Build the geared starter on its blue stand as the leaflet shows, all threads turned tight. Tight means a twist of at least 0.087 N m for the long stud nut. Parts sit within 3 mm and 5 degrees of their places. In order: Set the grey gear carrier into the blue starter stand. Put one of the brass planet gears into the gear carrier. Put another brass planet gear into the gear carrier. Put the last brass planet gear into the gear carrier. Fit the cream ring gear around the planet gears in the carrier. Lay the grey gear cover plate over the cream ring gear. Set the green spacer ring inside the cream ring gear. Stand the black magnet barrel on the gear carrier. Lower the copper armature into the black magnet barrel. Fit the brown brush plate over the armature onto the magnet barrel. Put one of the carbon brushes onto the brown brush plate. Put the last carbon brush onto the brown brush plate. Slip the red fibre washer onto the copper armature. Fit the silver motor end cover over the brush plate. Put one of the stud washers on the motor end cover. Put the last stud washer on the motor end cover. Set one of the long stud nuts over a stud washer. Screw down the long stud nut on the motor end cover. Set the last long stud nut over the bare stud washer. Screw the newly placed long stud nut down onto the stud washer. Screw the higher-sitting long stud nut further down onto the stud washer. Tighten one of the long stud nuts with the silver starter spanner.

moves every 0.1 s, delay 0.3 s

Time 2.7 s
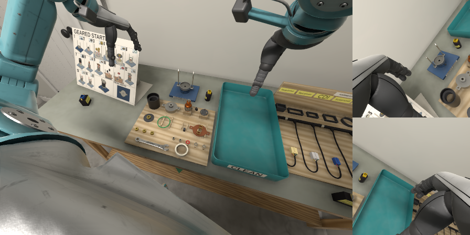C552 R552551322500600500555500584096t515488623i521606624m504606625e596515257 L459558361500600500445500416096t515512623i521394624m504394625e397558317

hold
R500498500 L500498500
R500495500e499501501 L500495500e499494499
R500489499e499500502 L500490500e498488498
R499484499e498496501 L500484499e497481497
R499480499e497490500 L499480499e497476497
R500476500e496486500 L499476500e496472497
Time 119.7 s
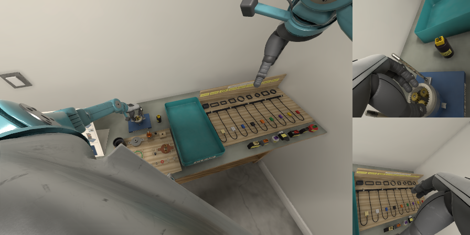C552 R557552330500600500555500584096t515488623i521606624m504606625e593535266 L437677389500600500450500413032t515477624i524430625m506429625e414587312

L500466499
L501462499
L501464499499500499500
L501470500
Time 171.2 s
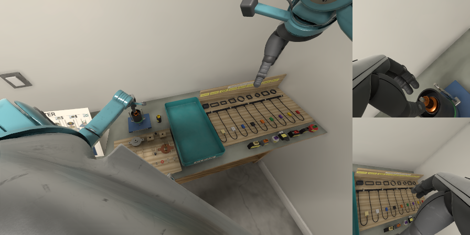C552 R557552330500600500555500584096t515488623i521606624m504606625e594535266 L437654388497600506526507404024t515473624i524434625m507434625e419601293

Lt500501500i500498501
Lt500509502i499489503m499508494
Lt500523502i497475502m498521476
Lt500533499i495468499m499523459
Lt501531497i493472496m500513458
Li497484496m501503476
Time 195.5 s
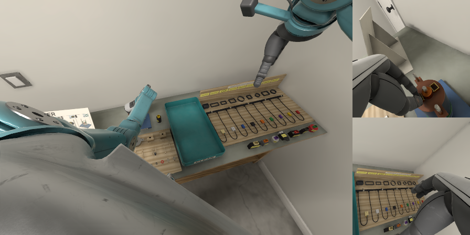C552 R557552330500600500555500584096t515488623i521606624m504606625e594535266 L438661383495597522598501518000t515463624i516441625m507455562e454604306

hold
hold
Lt502493498i501507498
Lt501500500i500501500
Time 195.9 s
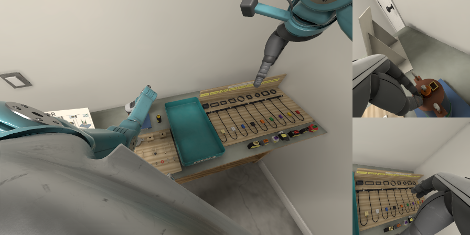C552 R557552330500600500555500584096t515488623i521606624m504606625e594535266 L438661383495597522598501518000t515463624i516441625m507455562e454603306

Lt500501500i500499500
Lt500502500i500499500
Lt500502500i500498500
Lt500502500i500497500
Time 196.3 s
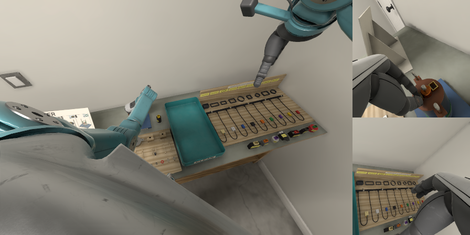C552 R557552330500600500555500584096t515488623i521606624m504606625e594535266 L438661383495597522598501518001t516464624i516441625m507455562e454603306

Lt500502500
Lt500504500m500501504
hold
Lt500503500i500499500m500501508
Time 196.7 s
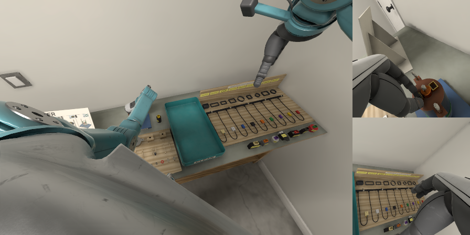C552 R557552330500600500555500584096t515488623i521606624m504606625e594535266 L438661383495597522598501518004t515466624i516438625m507455562e454603306

Lm500500505
Lt500501500
Lm499500502
Li499500500m499500502
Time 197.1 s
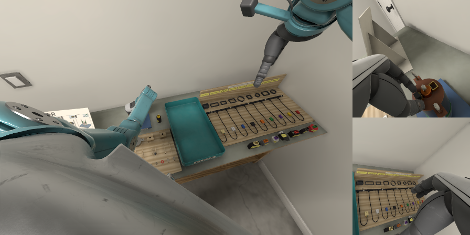C552 R557552330500600500555500584096t515488623i521606624m504606625e594535266 L438661383495597522598501518009t515470624i516436625m507456567e454603306

hold
Lm500500502
Lm500500502
Lm500500502
L500499500m500500502
L500498500
L500495499
L500490499
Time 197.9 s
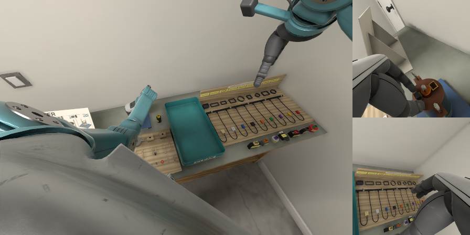C552 R557552330500600500555500584096t515488623i521606624m504606625e594535266 L438661383495597522598501518009t515471624i515435625m506457573e454603306

L500484500
L500480500
L499483500
L499491500
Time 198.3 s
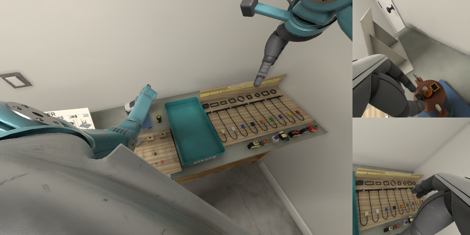C552 R557552330500600500555500584096t515488623i521606624m504606625e594535266 L438659383495597522598501518009t515471624i515435625m506457574e454604305

hold
hold
hold
L504503494500504500500
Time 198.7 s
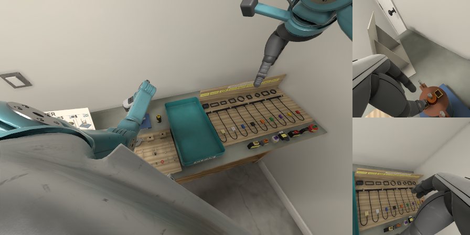C552 R557552330500600500555500584096t515488623i521606624m504606625e594535266 L438653383495597522598501518009t515471624i515435625m506457574e453604305

L508507487500509500500
L512511479500514500500e488514471
L514512475500517500500e480513467
L515514473500519499500e475511465
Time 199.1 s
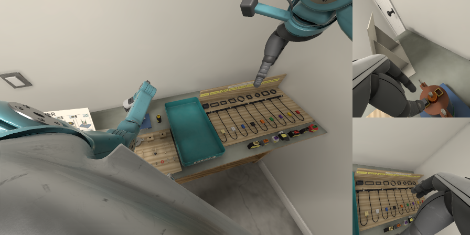C552 R557552330500600500555500584096t515488623i521606624m504606625e594535266 L439654381496597522599501514009t515471624i515435625m506457574e453605303

L516515473500520499500e477508465
L516515472500520500500e477506467
L516515472500519500500e476503469
L516515472500519499500e478501471
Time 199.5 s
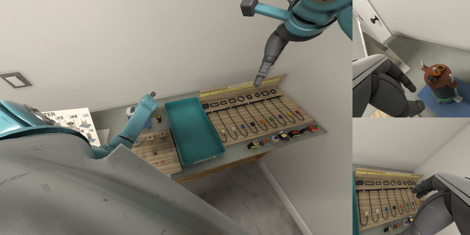C552 R557552330500600500555500584096t515488623i521606624m504606625e594535266 L445659371502597523599500489009t515471624i515435625m506457574e446610291

L516515473500520499500e480499472
L516515473500520499500e481497473
L516515473500520499500e481496476
L516515472500519500500e482495478
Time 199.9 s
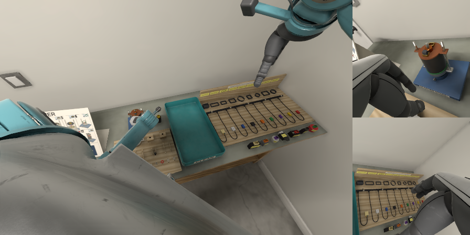C552 R557552330500600500555500584096t515488623i521606624m504606625e594535266 L452665360509597521593500462009t515471624i515435625m506457574e437611277

L516514473500519500500e482494481
L516514473500520499500e483493484
L516515473500520499500e483493486
L516515473500519499500e484493488
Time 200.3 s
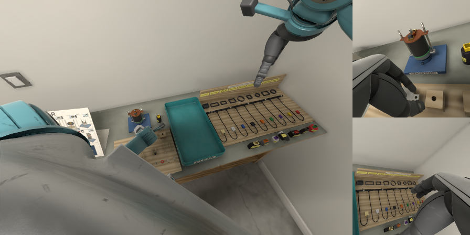C552 R557552330500600500555500584096t515488623i521606624m504606625e594535266 L459671348514597518578500438009t515471624i515435625m506457574e429610267

L515514474500518500500e486493491
L513511479500515500500
L509508485500511500500
L505505492500506499500
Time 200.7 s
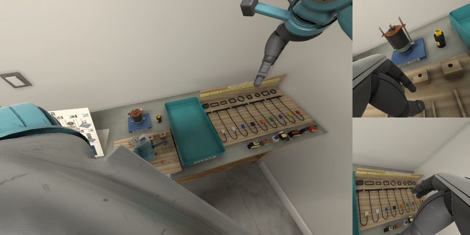C552 R557552330500600500555500584096t515488623i521606624m504606625e594535266 L466677337520597513558500418009t515471624i515435625m506457574e422607261

hold
L500500500
L499499500500500500500
hold
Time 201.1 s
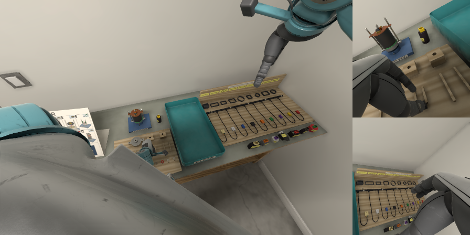C552 R557552330500600500555500584096t515488623i521606624m504606625e594535266 L470680331522597511546500411009t515471624i515435625m506457574e419606259

L500504500
L500512500500498500500
L500517500500497500500
L500519500
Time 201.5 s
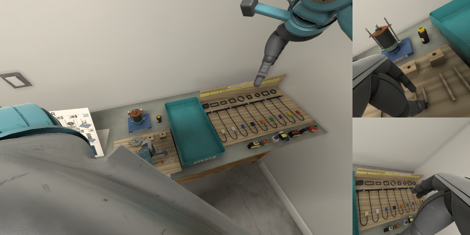C552 R557552330500600500555500584096t515488623i521606624m504606625e594535266 L470680331522597511546500411009t515471624i515435625m506457574e419605259

L500516500
L500511500
L500506500
L500503500
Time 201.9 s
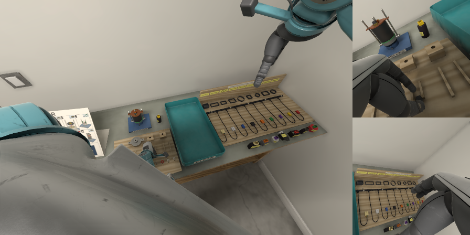C552 R557552330500600500555500584096t515488623i521606624m504606625e593535266 L469687331521597511548500412009t515471624i515435625m506457574e422607259

hold
hold
Lt500498500i500502500
Lt500496500i500504500
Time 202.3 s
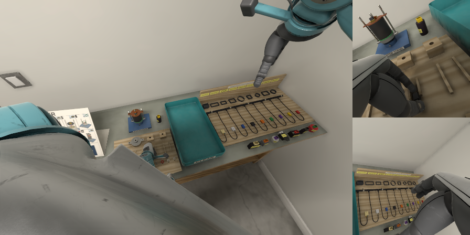C552 R557552330500600500555500584096t515488623i521606624m504606625e594535266 L470689331521597511548500412009t515471624i515435625m506457574e424608260

Lt500496500
Lt500496500i501504500
Lt500496500i501504500
Li501504500
Lt500498500i500504500
Lt500496499i500504499m500500499
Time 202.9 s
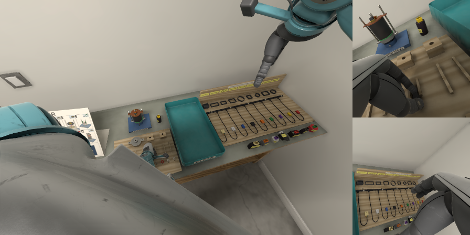C552 R557552330500600500555500584096t515488623i521606624m504606625e594535266 L470689331521597511548500412003t515466624i516440625m506457574e424608260

Lt501490496i501510496m500500497
Lt501485494i502514494
Lm500500497
Lt501485495i502514495m500500497
Lm500500497
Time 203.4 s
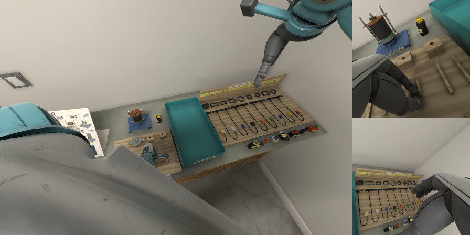C552 R557552330500600500555500584096t515488623i521606624m504606625e594535266 L470689331521597511548500412001t515465624i516442625m506456573e424608260

Lm500500497
hold
Lm500500497
L499498501500499500500
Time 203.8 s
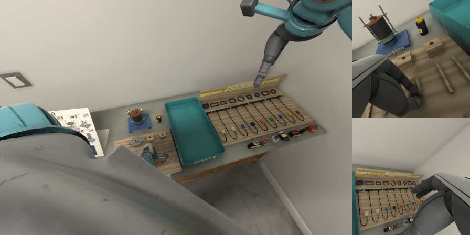C552 R557552330500600500555500584096t515488623i521606624m504606625e594535266 L470689331521597511548500412000t515464624i516442625m506456569e424608260

L498494503500498500500
L495489508500495500500m500500497
L491485517500489500500e502501506
L487483524500484500500e507504510
L485481529500481501500m500499498e511505511
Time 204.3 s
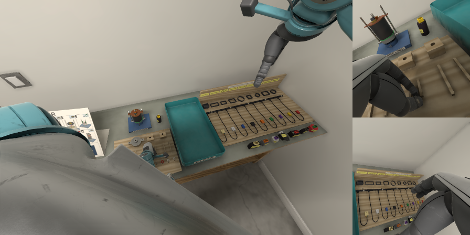C552 R557552330500600500555500584096t515488623i521606624m504606625e594535266 L469688331521597512549500413000t515464624i516442625m506456566e424608259

L485480529500480501500e514506513
L485479530500480501500
L484479529500480501500
L484479530500480501500
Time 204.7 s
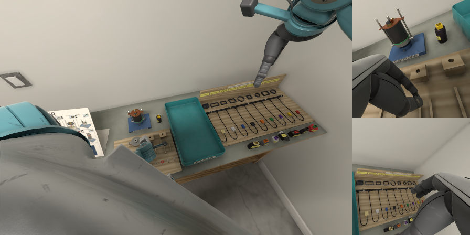C552 R557552330500600500555500584096t515488623i521606624m504606625e594535266 L464682340518597515566500425000t515464624i516442625m506456564e426609263

L484480530500480501500
L485480530500480501500
L484480529501480501500
L484479530501480501500
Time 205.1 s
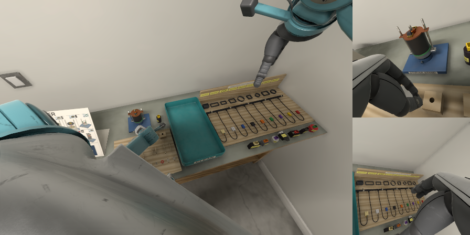C552 R557552330500600500555500584096t515488623i521606624m504606625e594535266 L457673353512597520585500447000t515464624i516442625m506455563e433611270

L484479530500479501500
L485479530500480501500e516493539
L485479530500480501500e514489540
L484479530500480501500
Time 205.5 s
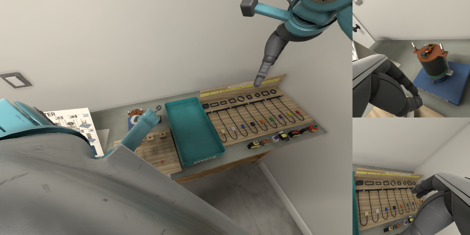C552 R557552330500600500555500584096t515488623i521606624m504606625e594535266 L450664366505597523596501473000t515464624i516442625m506455563e441612281

L484479530501480500500
L484480531501480501500
L485487529500481501500
L487499525500484501500
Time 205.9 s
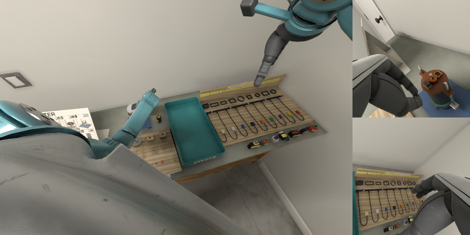C552 R557552330500600500555500584096t515488623i521606624m504606625e594535266 L443656378497597523600502503000t515464624i516442625m506455563e448607298

L491512517500489500500
L496522508500495500500
L498521502
L500511499
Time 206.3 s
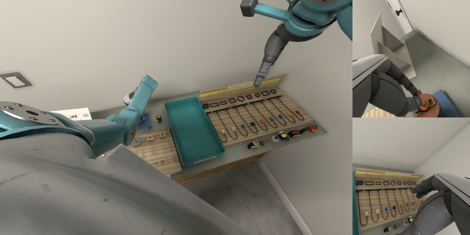C552 R557552330500600500555500584096t515488623i521606624m504606625e594535266 L437651390490597522596503529000t515464624i516442625m506455563e454597315

L500503499
hold
hold
hold
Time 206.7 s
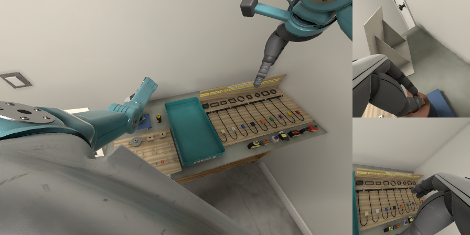C552 R557552330500600500555500584096t515488623i521606624m504606625e594535266 L436658392489597521594503534000t515464624i516442625m506455563e456592321

L500502500500499500500
L500504500
L500505501500499500500t503487496
L500505501
L500504501
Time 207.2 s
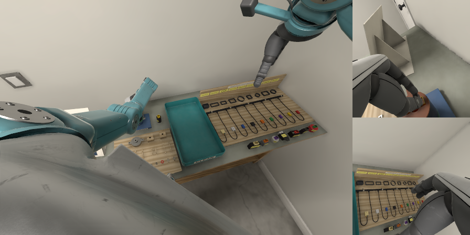C552 R557552330500600500555500584096t515488623i521606624m504606625e594535266 L436658392489597521594503534000t515464624i516442625m506455563e456592321

hold
L500501500
L500501499
L500502499
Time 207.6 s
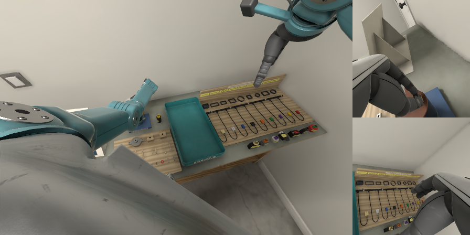C552 R557552330500600500555500584096t515488623i521606624m504606625e594535266 L436660392489597521594503535000t516464624i516443625m506455563e457590323

L500502500
L500502501
L500502501
L500502500
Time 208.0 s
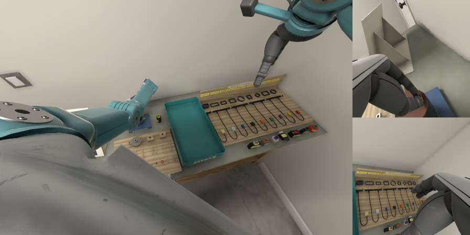C552 R557552330500600500555500584096t515488623i521606624m504606625e594535266 L436661392489597521594503535000t516464624i516443625m506455563e457590323

hold
hold
Lt501489497i502511496
Lt500496499i500504499
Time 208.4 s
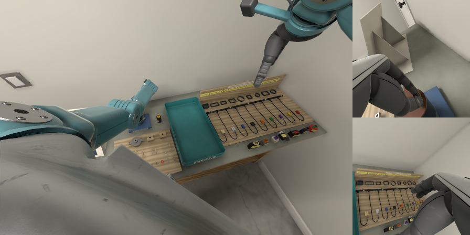C552 R557552330500600500555500584096t515488623i521606624m504606625e594535266 L436662392489597521594503535000t516464624i516443625m506455563e457589323

Lt500501500i500499500
Lt500501500
Lt500502500i500498500
Lt501502500i500498500
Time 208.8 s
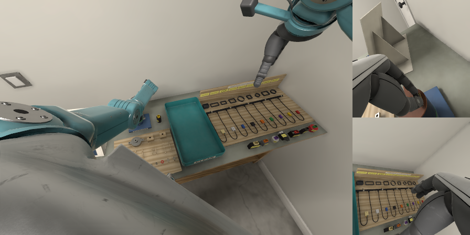C552 R557552330500600500555500584096t515488623i521606624m504606625e594535266 L436662392489597521594503535001t516465624i516442625m506455563e457589323

Lt500504500i499496500
Lm500500501
Li500497500m500501505
Lt500502500i500498500m500501504
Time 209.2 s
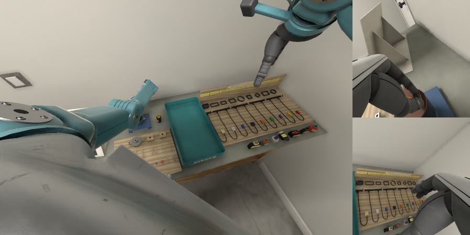C552 R557552330500600500555500584096t515488623i521606624m504606625e594535266 L436662392489597521594503535004t515467624i516440625m506455563e457589323

Lm500501507
hold
L500499500
Lm500499503
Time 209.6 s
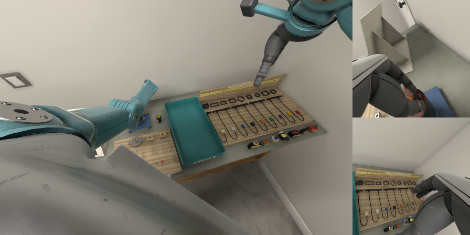C552 R557552330500600500555500584096t515488623i521606624m504606625e594535266 L436662392489597521594503535009t515470624i515436625m507456566e457589323

Lm500500502
Lm500500502
L500498500m500500502
L500492500
